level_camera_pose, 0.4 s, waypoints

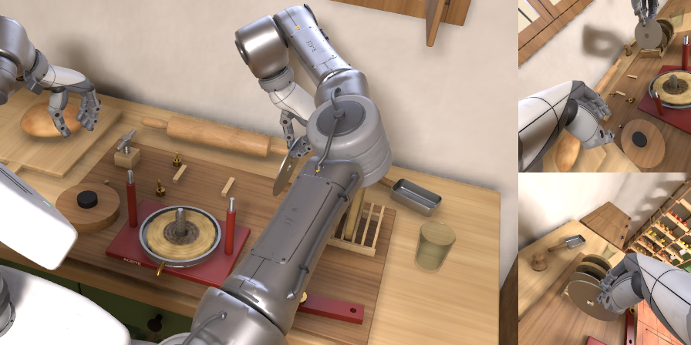R 126 714 996, -10 99 8, 94 12 -32, 0, tips 17 44 133, 25 58 135, 6 56 135, -11 54 131. L -305 706 1002, 1 100 0, -70 0 -71, 30, tips 15 -28 134, 25 -74 135, 6 -74 135, -11 -74 131. Base. Camera 929, 5 62 78, 100 -7 0
R532679499490599508594512468000t500500500i500500500m500500500r500500500 L424677500501600500430500429030t500500500i500500500m500500500r500500500 B500500500

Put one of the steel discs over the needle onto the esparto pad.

R517676488461586532580549466000t501527488i498486494m499493496r500496499 L424676500500600500430500429030i500499500m500501500
